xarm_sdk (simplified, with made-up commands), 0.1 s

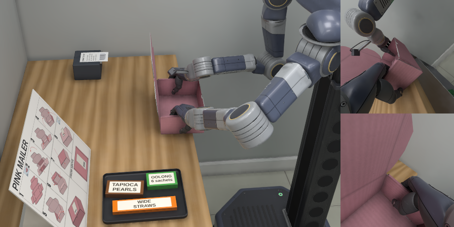R 427 -247 27, 23 -11 -97, 26 -95 17, 2, tips 17 39 123, 20 59 124, 3 54 125, -12 50 119, -27 55 110. L 420 -14 26, 32 -25 -91, 4 97 -26, 17, tips 15 -34 123, 21 -66 125, 4 -66 125, -13 -66 121, -27 -66 110. Base. Camera 589 1273 1080, -8 -79 -61, -100 9 1
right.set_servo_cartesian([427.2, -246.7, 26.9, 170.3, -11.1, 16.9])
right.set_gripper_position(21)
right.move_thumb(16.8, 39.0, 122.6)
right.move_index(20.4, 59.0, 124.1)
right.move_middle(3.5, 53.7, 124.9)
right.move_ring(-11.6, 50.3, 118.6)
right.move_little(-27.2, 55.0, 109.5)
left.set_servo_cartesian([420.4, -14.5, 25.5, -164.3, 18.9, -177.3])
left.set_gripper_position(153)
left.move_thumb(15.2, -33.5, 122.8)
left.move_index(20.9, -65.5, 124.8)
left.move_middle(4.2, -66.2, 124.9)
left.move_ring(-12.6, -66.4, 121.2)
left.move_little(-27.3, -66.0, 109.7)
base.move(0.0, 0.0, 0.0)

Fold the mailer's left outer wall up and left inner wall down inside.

right.set_servo_cartesian([426.8, -246.7, 21.8, 170.4, -10.8, 16.9])
right.set_gripper_position(0)
right.move_thumb(9.1, 61.9, 111.6)
right.move_index(19.5, 41.4, 116.8)
right.move_middle(4.8, 41.7, 118.2)
right.move_ring(-11.3, 47.8, 117.3)
right.move_little(-27.2, 55.4, 109.5)
left.set_servo_cartesian([422.7, -12.9, 29.6, -157.7, 18.4, -175.2])
left.set_gripper_position(4)
left.move_thumb(17.2, -49.5, 117.8)
left.move_index(20.8, -56.2, 122.0)
left.move_middle(4.2, -60.4, 122.9)
left.move_ring(-12.5, -64.7, 120.9)
left.move_little(-27.3, -62.9, 109.5)
